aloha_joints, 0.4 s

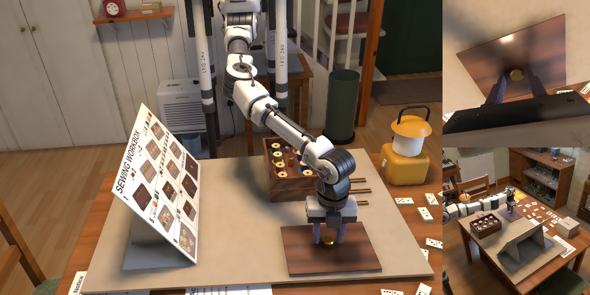R joints 9 83 -102 47 93 -77 43, 897 162 67, 0 0 -100, 8 100 0, 46. Torso joints 690. Base. Camera 1531 -43 789, -83 -5 -56, 1 100 -9
[0.165, 1.455, -1.779, 0.818, 1.629, -1.340, 0.742, 0.42, 0.690, 0.000, 0.000, 0.000]

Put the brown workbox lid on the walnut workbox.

[0.153, 1.432, -1.797, 0.791, 1.631, -1.312, 0.730, 0.42, 0.690, 0.000, 0.000, 0.000]
